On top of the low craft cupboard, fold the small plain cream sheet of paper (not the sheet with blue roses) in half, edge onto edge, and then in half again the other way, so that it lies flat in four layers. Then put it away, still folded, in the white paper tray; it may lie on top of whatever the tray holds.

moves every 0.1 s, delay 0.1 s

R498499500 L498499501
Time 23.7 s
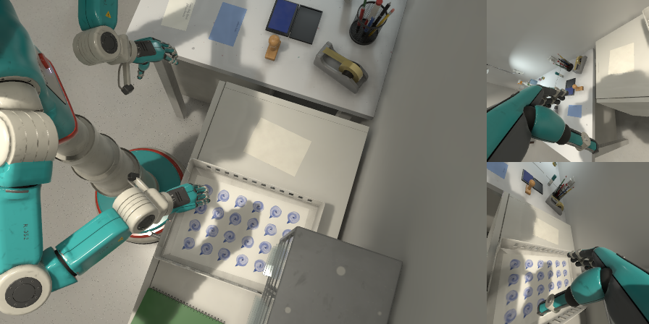C577 R474730282500600500590500545063t510492581i514569582m503570583r492570580l481569568e417682243 L460713345500600500410500455063t510508581i514431582m503430583r492430580l481431568e434668388

Lt504498501i500498499m500499500
Lt524483500i501494497m500494499r500498499
L499500500t538462491i502484491m500485497r499491497l498497498
R499500501 Lt535445478i503480486m500474489r498481490l496494496
Lt510440468i503481485m500476486r497481489l493489491
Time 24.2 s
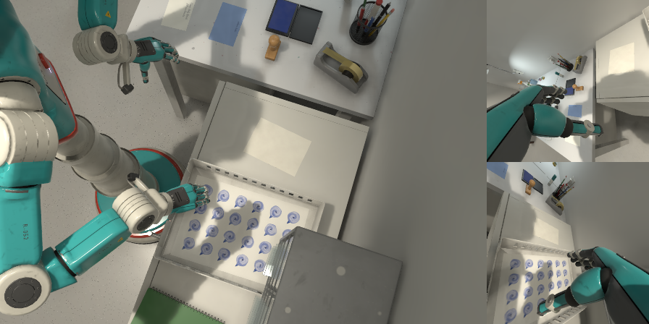C577 R474730282500600500590500545063t510492581i514569582m503570583r492570580l481569568e416682243 L460713345500600500410500455060t532494582i515424579m503424582r492427579l481431567e434668388

Lt490455474r498484488l494490490
Li501495495m500493494
Li500498498m500497497r499496495
Rt503500500i500502499m500502500r500502499 Lt495497499
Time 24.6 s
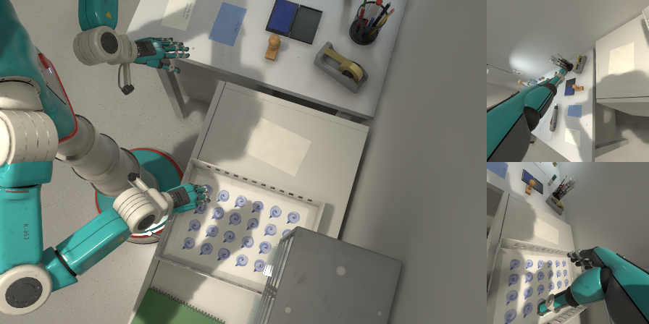C577 R474731282500600500590500545063t510492581i514569582m503570583r492570580l481569568e417682243 L460713345500600500410500455021t542434550i518406565m503400568r489406566l475421559e434668388

Rt515509500i502513493m500515496r499513495l497506496
Rt525520497m500520492r497520489l496508494 Lm501500500
Rt521528497i502515491m500519491r497518489l495507494 Lm500501500
Rt512536492i501511492m500514492r498511492l496507493 Lr500500501
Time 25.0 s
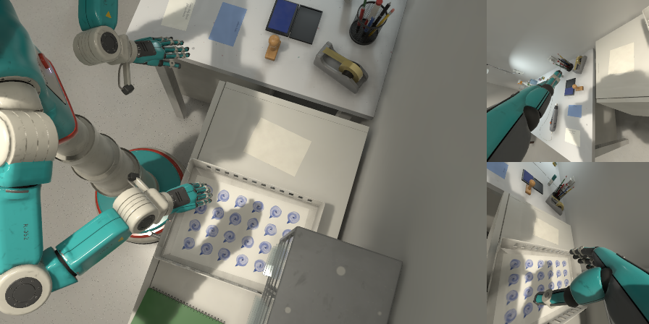C577 R474731282500600500590500545063t523500582i515579577m503582580r491581576l479573565e417682243 L460713345500600500410500455019t537431549i517405564m503401570r488405564l474420558e434668388

Rt500540484m500509495l497506493
Rt493536477m500506496 Lm500497496r500499500l500499498
Rm500503498
hold
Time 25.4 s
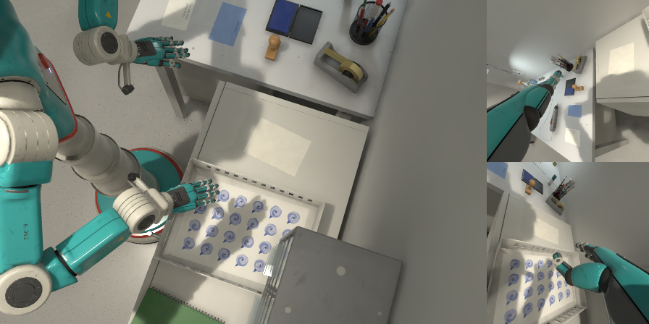C577 R474731282500600500590500545039t533545568i516589570m502597571r489592568l476579559e417682243 L460713345500600500410500455018t537431549i517405564m503403572r488404565l474420558e434668388

hold
Lr500501500
hold
R498498501t501500499
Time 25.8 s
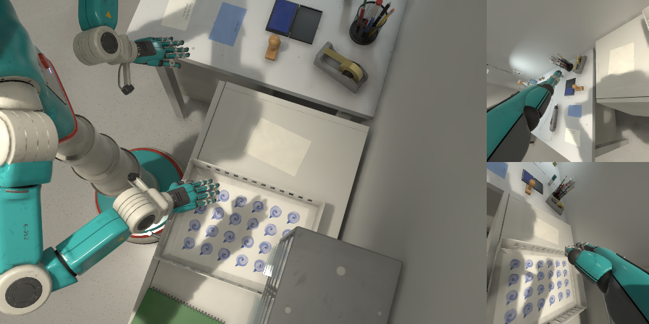C577 R474731282500600500590500545029t528555556i516590570m502598570r489592568l475580558e417682243 L460713345500600500410500455018t537431549i517405564m503401570r488404564l474420558e434668388

R497498501
hold
Rt501501499 Lr500500501
Rt501501499
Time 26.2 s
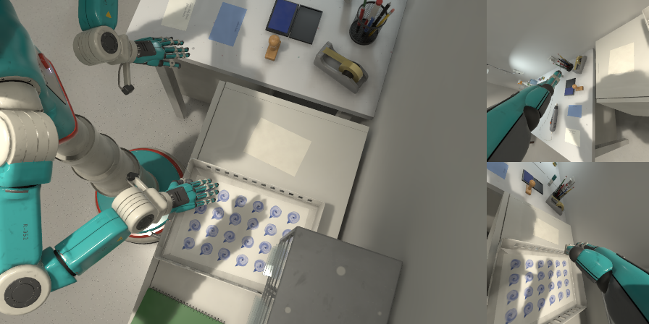C577 R474730282500600500590500545029t529555555i516590570m502598570r489592568l475580557e416682243 L460713345500600500410500455018t537431549i517405564m503401570r488405564l474420558e434668388

Rl500501499 Lr500500501
hold
R499500501
R500502503501500501500t501500500
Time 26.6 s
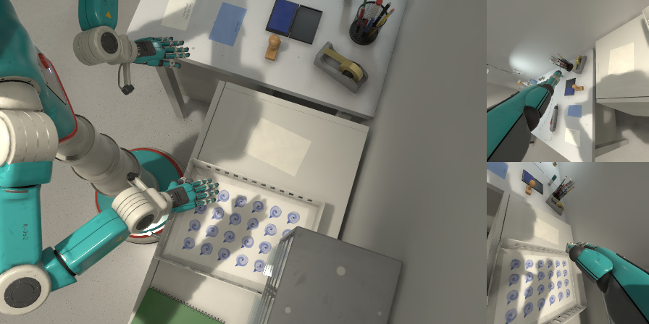C577 R474730282500600500590500545028t530556554i516590570m502598570r489592568l475581557e416682243 L460713345500600500410500455018t537431549i517405564m503401570r488404565l474420558e434668388

R501504506502499501500t501500500 Lr500500499
R503506508502498502500t501500499e508509504
R505508511503498503500t501500499e511512506
R506509515504497504500e515514508 Lm500498497
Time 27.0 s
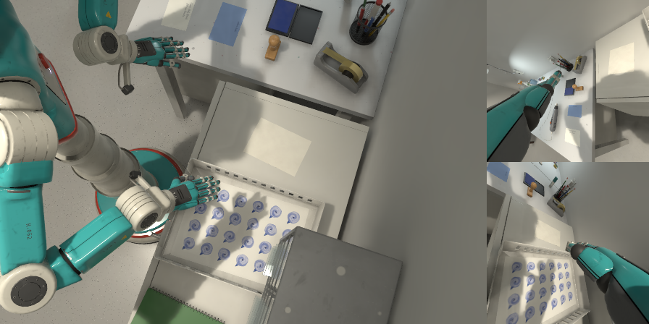C577 R475732284498600502589501546028t530556554i516590570m502598570r489592568l475581556e418684243 L460713345500600500410500455018t537431549i517405564m503401570r488405565l474420558e434668388

R507509518504496505500e518514509
R509509520504494505500e521514510
R512509522504493505500e525513512
R513508524503492505500e528512513
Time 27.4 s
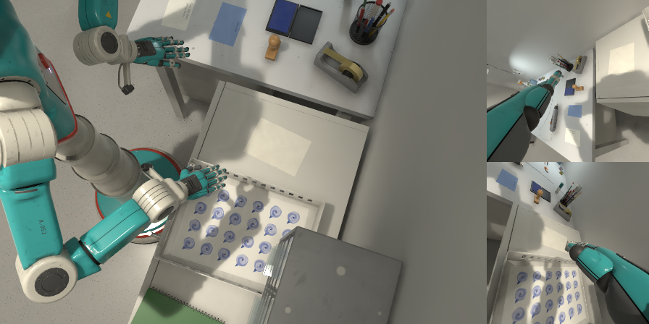C577 R478736291491599507586504551028t531556553i516590570m502598570r489592568l475581556e425689247 L460713345500600500410500455018t537431549i517405564m503401570r488405564l474420558e434668388

R514506526503491505500
R516503526502490505500
R518500525501489504500e534504517
R520497523500488503500e536499517
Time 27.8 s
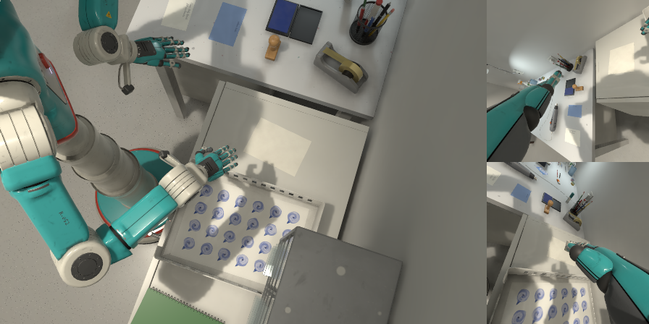C577 R484739302482598509578509562029t531556553i516590570m502598570r489592568l475581556e437694253 L460713345500600500410500455018t537431549i517405564m503401570r488405564l474420558e434668388

R522494520499488502500t499500501e536495517
R524490516498489501500e535492517
R525487513497490500500e533488517
R526483509496491499500e532485516
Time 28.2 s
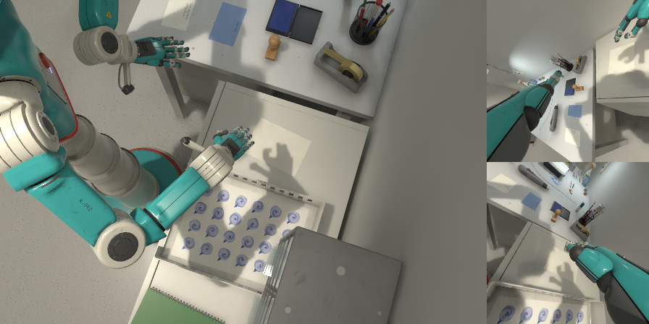C577 R494737310477597504566512574029t531555554i516590570m502598570r489592568l475581556e451692260 L460713345500600500410500455018t537431549i517405564m503401570r488405564l474420558e434668388

R527480505495492499500e530482515
R527477501495494498500e527479514
R527474497495496497500e523477512
R526472494496497497500t499500500e520477511
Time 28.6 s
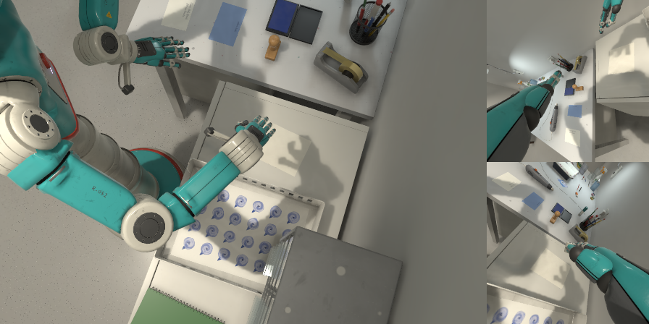C577 R505730312478597495557517580028t530556554i516590570m502598570r489592568l475581556e463685266 L460713345500600500410500455018t537431549i517405564m503401570r488405564l474420558e434668388

R524472492496498497500e517478509
R521472491496499497500t500500499e514479508
R518473491497499497500e511481507
R515475491498500496500e510483506
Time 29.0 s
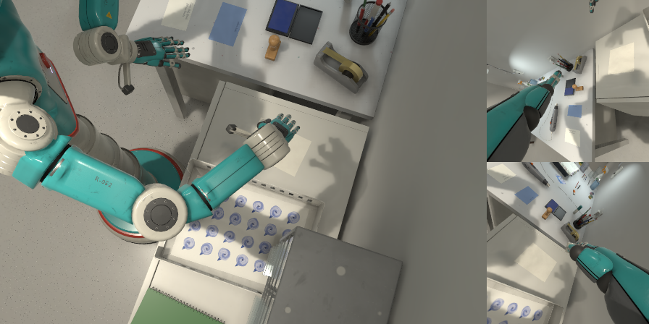C577 R516719309482598488556520581028t530556554i516590570m502598570r489592568l475581556e469675269 L460713345500600500410500455018t537431549i517405564m503401570r488405564l474420558e434668388

R512478491498501497500t501500500e507485505
R509482492498501498500t501500500e505488505
R506486495499500498500e505490505
R503491497
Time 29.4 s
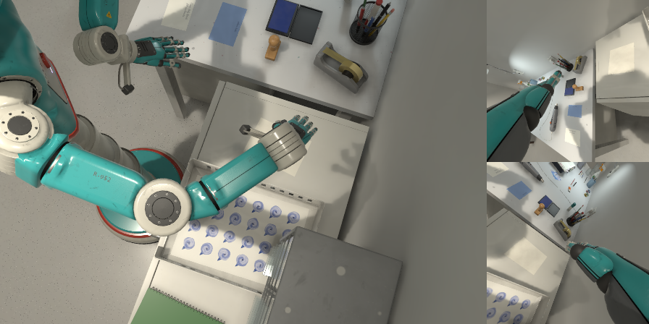C577 R523710305486598486557520580028t531556554i516590570m502598570r489592568l475581556e472669269 L460713345500600500410500455018t537431549i517405564m503401570r488405564l474420558e434668388

R500495499
hold
hold
hold
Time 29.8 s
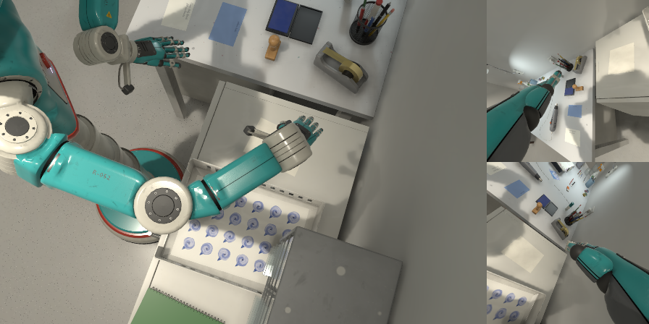C577 R524708304487598486557519580029t531556554i516590570m502598570r489592568l475581556e473667270 L460713345500600500410500455018t537431549i517405564m503401570r488405564l474420558e434668388

hold
hold
R496499501
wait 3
L498503507500507497500
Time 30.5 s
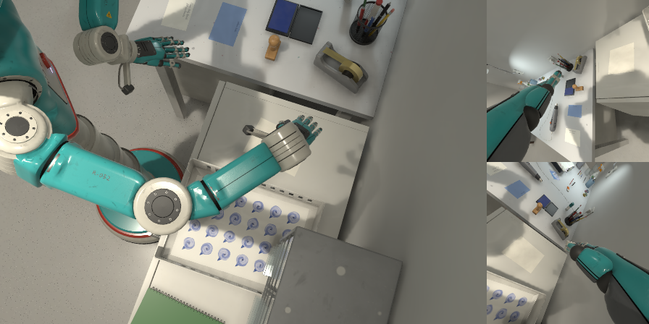C577 R524708304487598486557519580029t531556554i516590570m502598570r489592568l475581556e472667269 L460713345500600500410500455018t537431549i517405564m503401570r488405564l474420558e434668388

L498507514500513494500
L498509518501516493500
R497499500t499500501 L498509518501517492500
R497499500500501499500 L498509517501517492500
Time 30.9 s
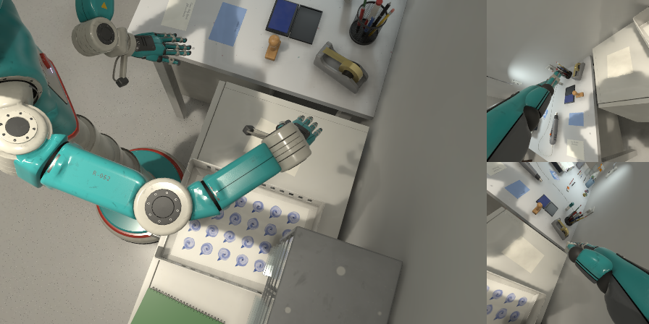C577 R524708304487598486557519580028t531556554i516590570m502598570r489592568l475581556e472667269 L460715349506600500405506469018t537431549i517405564m503401570r488405564l474420558e430667394

L498509516500517493500
R498499500 L498510516501516493500e480496518
R498499500t501500500 L498510517501516493500
R498499500t501500499 L498509517501517493500
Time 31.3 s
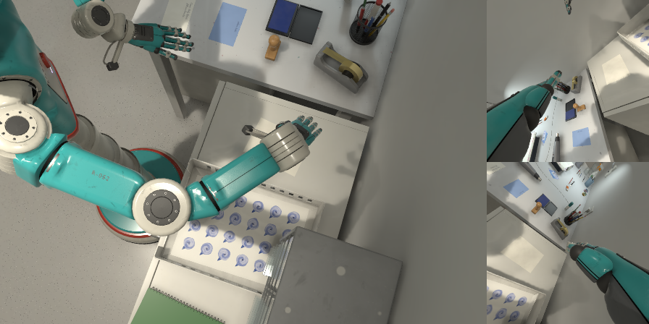C577 R524708304488598486558519580028t530556555i516590570m502598570r489592568l475581556e472667269 L460719356517599499402516493018t537431549i517405564m503401570r488405564l474420558e421667402

L498509517500517493500e472504515
L498509517500516492500
L498509517500516492500
L498509516501517493500
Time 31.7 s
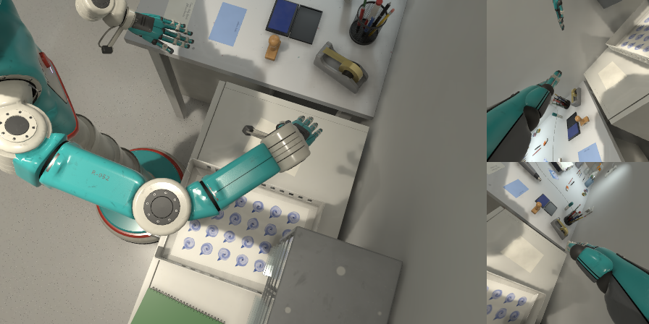C577 R524708304488598486558519580028t531556554i516590570m502598570r489592568l475581556e472667269 L460723363526596495405527517018t537431549i517405564m503401570r488405564l474420558e410668408

L498509515501516494500
L498506510500510496500
hold
hold
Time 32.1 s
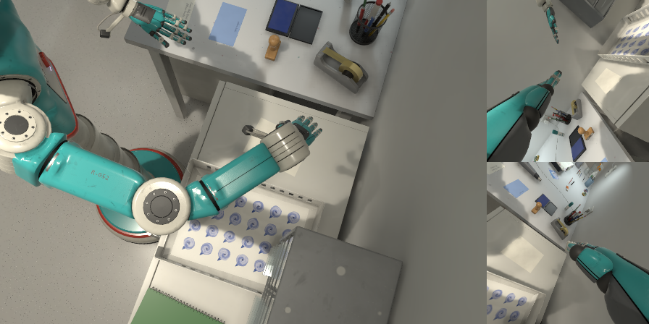C577 R524708304488598486558519580028t531556554i516590570m502598570r489592568l475581556e472667269 L460727369532594490413534536018t537431549i517405564m503401570r488405564l474420558e402669410

hold
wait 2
R498499499 L497499500
hold
L498499500
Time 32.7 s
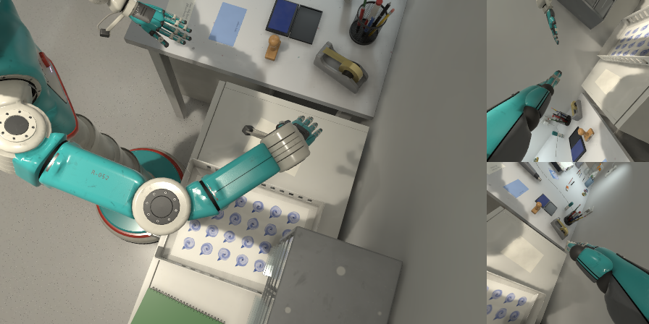C577 R524708304488598486558519580028t531556554i516590570m502598570r489592568l475581556e472667269 L460727369533594489413534536018t537431549i517405564m503401570r488405564l474420558e402669410

hold
hold
R498500500 L499500500
R498503500e501507504 L499504500e499507500
R498508500e501514505 L498508500e495515500
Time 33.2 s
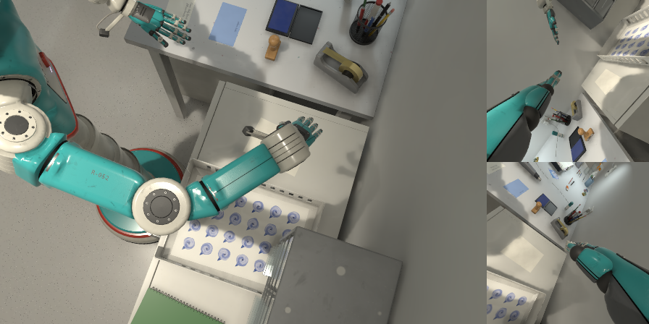C577 R524708304488598486558519580028t531556554i516590570m502598570r489592568l475581556e472667269 L460727369533594489413534536018t537431549i517405564m503401570r488405564l474420558e402669410

R498513500t499500501e501519504 L498513500e494521500
R498517500e501522504 L498517500e495525500
R498521501e501526504 L499521500e496528499
R498524501e501527505 L499525500e496531498
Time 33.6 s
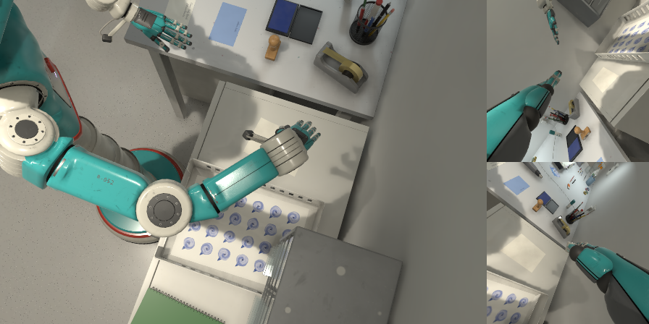C577 R524715304488598486558519580028t530556554i516590570m502598570r489592568l475581556e472674269 L460733369533594489413534536018t537431549i517405564m503401570r488405564l474420558e399677410

R497525500t501500499e501527504 L499526500e497531498
R498522500e501525503 L498523500e498527499
R498522500e502525504 L498522500e499526499
R498520500e502523503 L498520500e499524500
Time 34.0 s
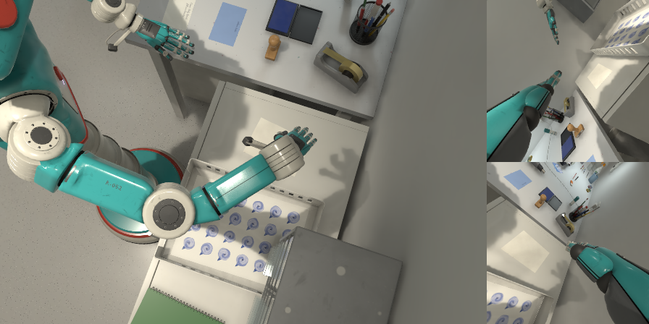C577 R524725304488598486558519580028t531556554i516590570m502598570r489592568l475581556e472685270 L460744369533594489413534536018t537431549i517405564m503401570r488405564l474420558e397690409

R498520500e502524503 L499520500e499524500
R498521500e502524503 L499521500e500525500
R498522500e502525503 L499522500e500526499
R498522500e502525503 L499523500e499526499
